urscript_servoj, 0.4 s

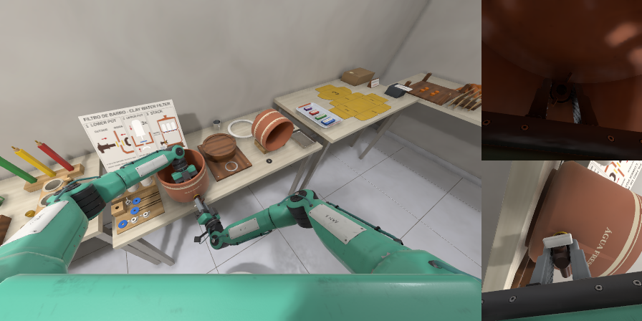R joints 49 -3 -123 72 -53 -70 4, 507 203 54, 82 57 1, -32 45 83, 21. L joints 54 35 -73 64 98 -91 60, 564 244 59, -49 -35 -80, 58 -81 -1, 28. Torso joints 701. Base. Head 0 48. Camera 135 2 770, 67 0 -75, 0 -100 0
servoj([0.8632, -0.0488, -2.1448, 1.2588, -0.9278, -1.2150, 0.0716]) # right
rq_move(207) # right
servoj([0.9347, 0.6162, -1.2734, 1.1250, 1.7091, -1.5904, 1.0408]) # left
rq_move(190) # left
set_torso([0.701])
set_base([0.000, 0.000, 0.0000])
set_head([0.0002, 0.8381])

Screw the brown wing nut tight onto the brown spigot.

servoj([0.8644, -0.0510, -2.1428, 1.2542, -0.9241, -1.2100, 0.0720]) # right
rq_move(255) # right
servoj([0.9263, 0.6194, -1.2724, 1.1435, 1.7159, -1.5926, 1.0449]) # left
rq_move(255) # left
set_base([0.000, 0.000, 0.0002])
